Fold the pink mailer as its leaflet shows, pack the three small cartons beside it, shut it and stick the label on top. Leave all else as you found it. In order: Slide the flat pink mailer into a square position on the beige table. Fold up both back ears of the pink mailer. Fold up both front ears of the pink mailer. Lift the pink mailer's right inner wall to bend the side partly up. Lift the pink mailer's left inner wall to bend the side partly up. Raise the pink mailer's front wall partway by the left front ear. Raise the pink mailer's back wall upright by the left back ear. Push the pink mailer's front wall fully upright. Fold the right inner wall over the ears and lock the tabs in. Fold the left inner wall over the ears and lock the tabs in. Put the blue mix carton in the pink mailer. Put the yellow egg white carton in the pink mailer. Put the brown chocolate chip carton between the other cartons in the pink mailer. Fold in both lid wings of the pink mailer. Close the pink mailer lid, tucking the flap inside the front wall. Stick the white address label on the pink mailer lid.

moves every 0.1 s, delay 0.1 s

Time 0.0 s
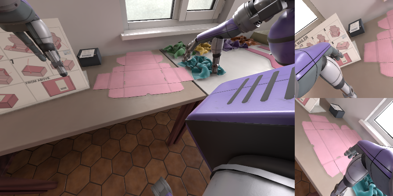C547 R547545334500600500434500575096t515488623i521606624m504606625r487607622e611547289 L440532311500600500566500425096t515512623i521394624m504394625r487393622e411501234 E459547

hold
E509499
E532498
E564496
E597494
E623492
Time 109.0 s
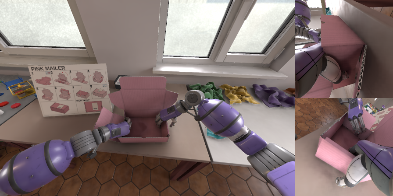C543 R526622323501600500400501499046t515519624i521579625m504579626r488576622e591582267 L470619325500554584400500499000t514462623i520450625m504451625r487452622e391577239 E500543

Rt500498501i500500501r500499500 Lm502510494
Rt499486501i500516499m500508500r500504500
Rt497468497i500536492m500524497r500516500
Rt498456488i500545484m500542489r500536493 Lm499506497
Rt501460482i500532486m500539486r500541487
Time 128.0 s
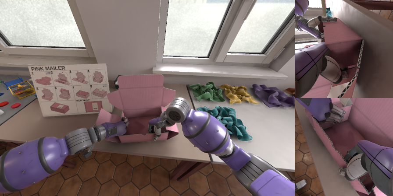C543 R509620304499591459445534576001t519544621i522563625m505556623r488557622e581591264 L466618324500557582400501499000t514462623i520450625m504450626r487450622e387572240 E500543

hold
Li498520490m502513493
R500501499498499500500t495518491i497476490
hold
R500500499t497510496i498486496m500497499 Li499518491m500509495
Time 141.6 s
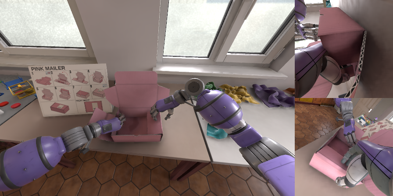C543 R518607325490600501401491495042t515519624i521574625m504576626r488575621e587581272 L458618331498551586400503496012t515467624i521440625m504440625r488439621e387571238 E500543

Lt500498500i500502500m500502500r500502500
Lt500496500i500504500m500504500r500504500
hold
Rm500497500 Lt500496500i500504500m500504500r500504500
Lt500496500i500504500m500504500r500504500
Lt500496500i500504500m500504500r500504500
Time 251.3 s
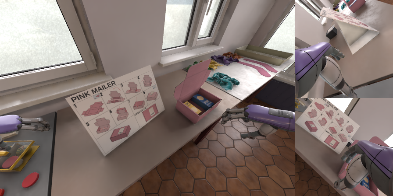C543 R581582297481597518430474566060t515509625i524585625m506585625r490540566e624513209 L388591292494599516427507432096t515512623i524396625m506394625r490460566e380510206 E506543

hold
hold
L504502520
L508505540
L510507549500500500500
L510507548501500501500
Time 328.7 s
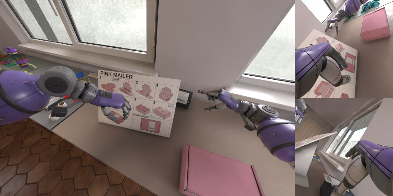C543 R574592343434557548453418533070t515488623i515603625m506543574r490540566e607578244 L473583309508600502404509474020t515471624i521436626m504436625r488435622e384545263 E506543

R497505504i500492500e493507504
R497505503t500509500i500495499e492508504
R497506503t500509499i500493499
R497505503t500509499i500491499
R497506503t500510500i500490500
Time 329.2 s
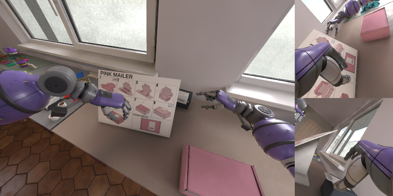C543 R573594345433557548453418533041t515509625i515587626m506543574r490540566e603581246 L473583309508600503404509474020t515471624i521436626m504436625r488435622e384545263 E506543

R497505503t500510500i500488500
R497505503t500499500i500498500
R498506503t501506499i501492499m500500499r500500499
R498505503t500499500i500497500m500501500r500501500
R497505503t500503500i500495500r500500501
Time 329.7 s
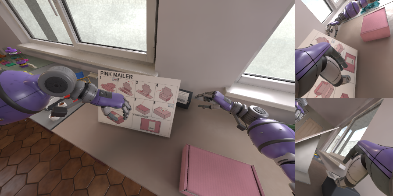C543 R571597346433557548453418533028t515517624i515576625m506543574r490540566e602581248 L473583309508600502404509474020t515471624i521436626m504436625r488435622e384545263 E506543

R497505504t499503500m500500501r500500501
R498505504t500505499i500495499
Rt501515497i501485497m500500498r500500497
R499501500t500499500i499500500m500501500r500500499
Rt500507499i500494499m500500499r500500499
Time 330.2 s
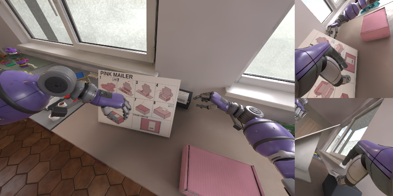C543 R570599348434557548453418533015t515525623i516567624m506543574r490540566e600582250 L473583309508600502404509474020t515471624i521436626m504436625r488435622e384545263 E506543

Rt499494502i499507502m500500501r500500501
Rr500500501
Rt500495501m500500501
R501500500i500502500
L501500500
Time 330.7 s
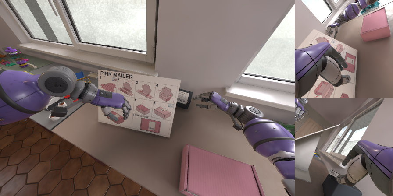C543 R570599348434557548453418533019t515523624i515570626m506544574r490540566e600582250 L473583309508600502404509474020t515471624i521436626m504436625r488435622e384545263 E506543

R501500500
hold
hold
hold
R491511505
R482520510
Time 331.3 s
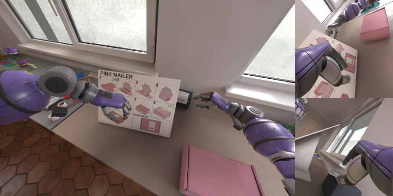C543 R570599348434557548453418533020t515523624i515571626m506544574r490540566e600582250 L473583309508600502404509474020t515471624i521436626m504436625r488435622e384545263 E506543

R477520512
R478514512
R480507511
R479504510
R480501511
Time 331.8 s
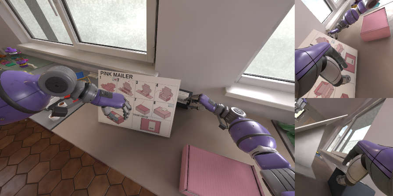C543 R559608354433557548453418533020t515523624i515571626m506544574r490540566e591586256 L473583309508600502404509474020t515471624i521436626m504436625r488435622e384545264 E506543

R481500510
R488500506
hold
hold
hold
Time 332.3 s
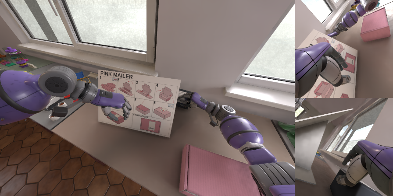C543 R552608358434557548453418533020t515523624i515571626m506544574r490540566e588586259 L473583309508600502404509474020t515471624i521436626m504436625r488435622e384545264 E506543

Rt500503500i500497500
Rt500505500i500494500
Rt500505500
Rt500504500i500494500
Rt500504500i500494500
Rt500504500i500494500
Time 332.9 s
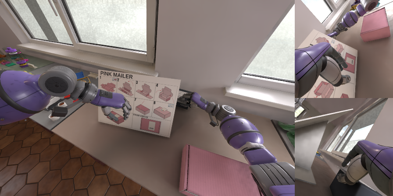C543 R552608357434557548453418533011t515528624i515565626m506544574r490540566e588586259 L473583309508600502404509474020t515471624i521436626m504436625r488435622e384545263 E506543

Rt500504500i501494500
Rt500504500i501494500
Rt500504500i501494500
Rt500504500i501494499
Rt500504500i500498499
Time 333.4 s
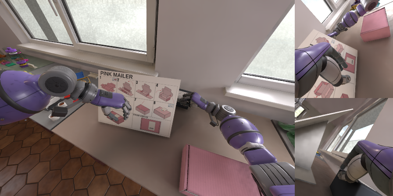C543 R552608357434557548453418533000t515534624i516556626m506544574r490540566e588586259 L473583309508600502404509474020t515471624i521436626m504436625r488435622e384545263 E506543

Rt500504500
R500501500t500501499i500497499
Rt501510496i502486495m500500499r500500499
Rt502520492i504476490m500500497r500500497
Rt503527488i506471485
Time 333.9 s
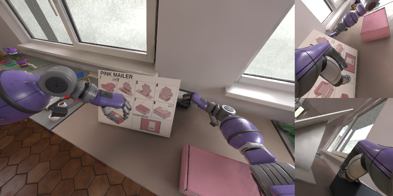C543 R552608358434557548453418533000t515537624i516554626m506544574r490540566e588586259 L473583309508600502404509474020t515471624i521436626m504436625r488435622e384545263 E506543

Rm500500497r500500497
Ri505474486m500500497r500500497
Rm500500497
Rm500500497r500500497
Rm500500497r500501497
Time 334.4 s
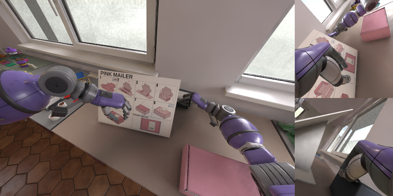C543 R552608358433557548454418533000t515539623i517552625m506544569r490540561e588587259 L473583309508600502404509474020t515471624i521436626m504436625r488435622e384545263 E506543

hold
Rt503524489m500500497r500501498
Rt503520491i506473486m500500497r500501498
hold
Rm500501498r500501499
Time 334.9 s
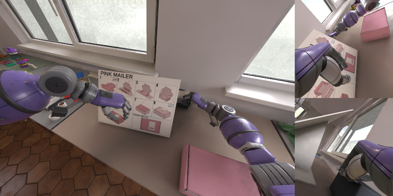C543 R552608357433557548454418533000t514542622i517552625m506544564r490542557e588587259 L473583309508600503404509474020t515471624i521436626m504436625r488435622e384545264 E506543

R501500501
R501493502e506495500
R502484504
R503476506
R503473507
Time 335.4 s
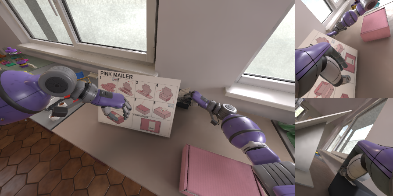C543 R553605358434557548453418533000t514542622i517551625m506545562r490543556e590585259 L473583309508600502404509474020t515471624i521436626m504436625r488435622e384545263 E506543

R505471509
R505468511
R506464513
R507464513
R505477508t505520491i505475486
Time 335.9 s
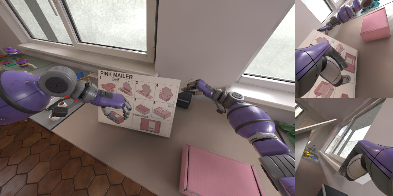C543 R555586364434558548453418533000t514542622i517551625m506545562r490543556e594577264 L473583309508600502404509474020t515471624i521436626m504436625r488435622e384545263 E506543

hold
hold
hold
hold
B499500499
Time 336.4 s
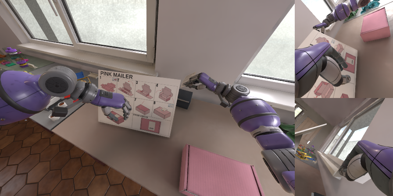C543 R556582366434557548453418533000t515542622i517550625m506545562r490543556e594576265 L473583309508600502404509474020t515471624i521436626m504436625r488435622e384545264 E506543

B492498493
B480494482
R501498498 B466490469
B454487459
B447485452
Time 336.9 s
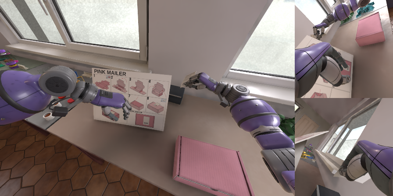C543 R556582366434558548453418534000t515542622i517550625m506545562r490543556e592576268 L473583309508600502404509474020t515471624i521436626m504436625r488435622e382545264 E506543

Rt506520491 B443485448
B445486450
B449487453
B458489461
L499501501 B470492472
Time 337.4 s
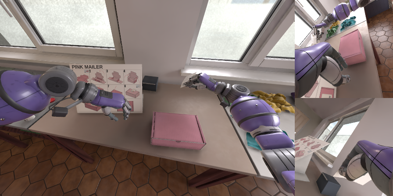C543 R556582366433557548453418533000t515542622i517550625m506545562r490543556e592576270 L473583309508600503404509474020t515471624i521436626m504436625r488435622e382545265 E506543

B484495485
hold
R499502503
hold
L500500500
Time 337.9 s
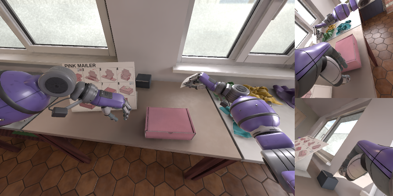C543 R556582366434557548453418533000t515542622i517550625m506545562r490543556e594576264 L473583309508600502404509474020t515471624i521436626m504436625r488435622e384545263 E506543

hold
hold
hold
hold
hold
R492500485500495500500 L516504512499504501500
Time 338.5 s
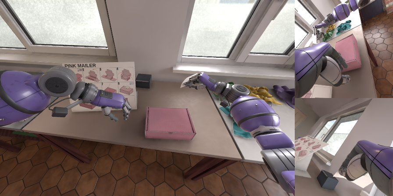C543 R556582366434557548453418533000t515542622i517550625m506545562r490543556e594576265 L473583309508600502404509474020t515471624i521436626m504436625r488435622e384545263 E506543

R483500469500491500500 L532509524498507502500
R481501464500489500500 L540511529498509502500
R481500463500489500500 L540511528498509502500
R480499462500488501500e509505482 L538510527499509502500
R480499464500488501500e508503484 L537510527499508502500
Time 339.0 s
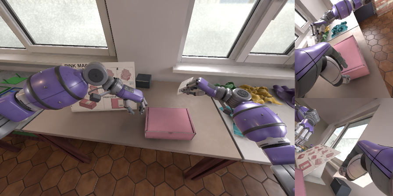C543 R546582347426557535448418524000t515542622i517550625m506545562r490543556e598580255 L492589323505600497401504489020t515471624i521436626m504436625r488435622e404554285 E506543

R480500464500489500500e507504485 L538510528499508502500
R481500464500489500500e505504485 L535510525499508502500
R480500463500488501500e505503486 L522506516
R481499467500489501500e504503489 L507502505500501501500
R487500478499493500500e502502493
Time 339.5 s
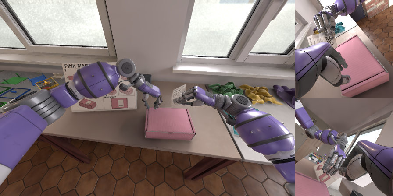C543 R536582328420557521445418514000t515542622i517550625m506545562r490543556e601582248 L506593333501600495400501500020t515471624i521436626m504435625r488435622e421555296 E506543

Rt507520491
hold
hold
R500500500
hold
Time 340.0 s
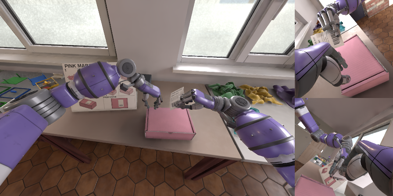C543 R534582325420557517444418512000t516542623i517550625m506545562r490543556e602582246 L506593333501600495400501500020t515471624i521436626m504435625r488435622e422555296 E506543

hold
L500500501
hold
hold
hold
R499511493497496504500 L507503499
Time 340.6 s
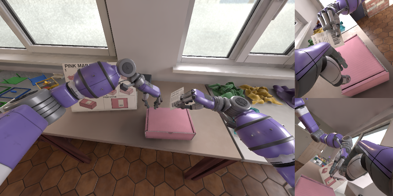C543 R534582325420557517444418512000t516542623i517550625m506545562r490543556e602582246 L506593333501600495400501500020t515471624i521436626m504435625r488435622e422555296 E506543

R497522487494491508500 L514507498
R496527484493490510500 L517510498
R496526485494490510500 L516510498
R497523489495493507500i505474485 L516509498
R498521493497496504500 L516509498
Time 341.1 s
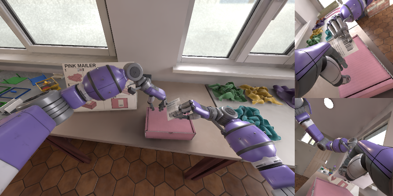C543 R533593317411545499455412513000t516542623i517550625m506545562r490543556e596588246 L513597332501600495400501500020t515471624i521436626m504435625r488435622e427557297 E506543

R500519497 L514509498
R500517499499499500500 L512509499e508501502
R502513500 L510508500
R503510500500500500500 L509507499
R502507500 L507509499
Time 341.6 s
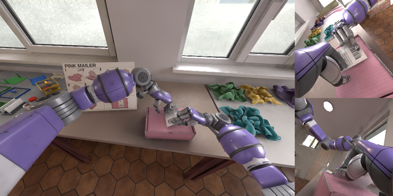C543 R533602316410543496457411514000t516542623i517550625m506545562r490543556e592591247 L520601332501600495400501500020t515471624i521436626m504435625r488435622e433559299 E506543

R501504500 L504512500
L503513500
L502512500
L501510500i500498500
L499509500
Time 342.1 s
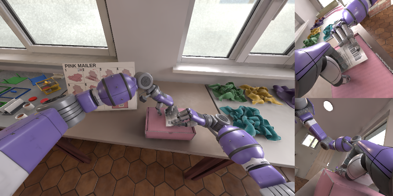C543 R533603316410543496457411514000t517541623i517550625m506545562r490543556e591591247 L523605332502600495400502500018t515471624i521438624m504438624r488435622e435561298 E506543

L498508500500500501500i500495501m500497502
Rt504520491 Lm500496502
Li500495502
L499508500i500494502m500495503
Rt503515494i504480490
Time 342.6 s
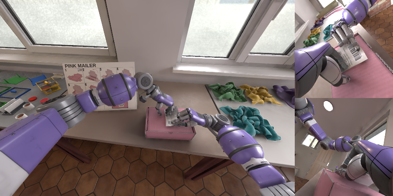C543 R533603316410543496457411514000t517541623i517550625m506545562r490543556e591591247 L522605332502600495400502500018t515471624i521438624m504437624r488435622e435561298 E506543

R501498500t501505498i501493497 Lt500500501i500493502
R501497499t500499500i500501500 Lm499494503
R501497499t500499500i500501500 Li500493502
R501497500t501499500i500502500e504497500
Rt502499500i500503500
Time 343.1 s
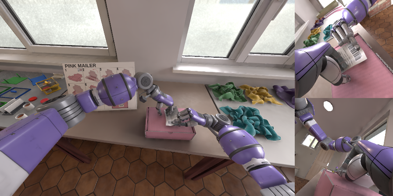C543 R533603316410543496457411514000t515538623i517552625m506545562r490543556e591591247 L522605332502600495400502500021t515471625i521434626m504435625r488435622e435561298 E506543

R501498499t502496500i499508500m500500502r500499502 L499509500
R501498493t501493500i499509500r500499505 Lt499500500
R502498488t501493500m500499507r500498506 Lm500495503
R502498485t502495500i499504501m500497506r500499506 Lt499500499i500499500
R504498483t502500501m500499507r500499505 Li500501499
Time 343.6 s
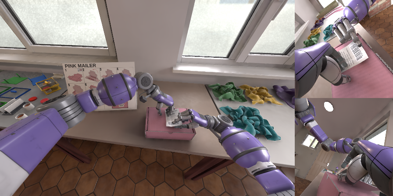C543 R534601312410543496457411514009t515528624i516561625m506544567r490541562e593591245 L523605332502600495400502500023t515472625i521431627m504435625r488435622e435561298 E506543

R510495483t500503500m500500505 Li500504499
R516492483
R519490482r500500501e512496480
R521490482m500500501e510496481 L497507500i500501500
R531487484e509495482 L497499500t500499500
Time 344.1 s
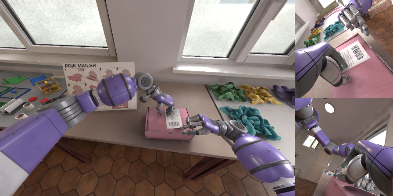C543 R542597302410543496456411514007t515531624i515562626m506543574r490540566e601589232 L523605332503600496400503500021t515471624i521435626m504435625r488435622e435562298 E506543

R540484487e510493486 L500492498
R539484489 L511492487
R533487491e508493494 L521496475m500502498
R530490493e503497497 L524502470m500504498
R526491494e503497498 L521506472m500504498
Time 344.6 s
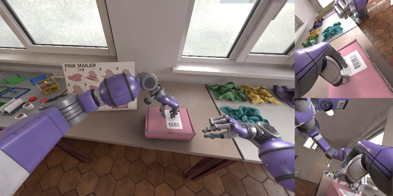C543 R560590296410543496457411514007t515531624i515562626m506543574r490540566e605585227 L528603325501600495400501500022t515471624i521435626m504432627r488435622e436561299 E506543

R515495496 L513510483
L504514494
L500510500
hold
Lt500501501
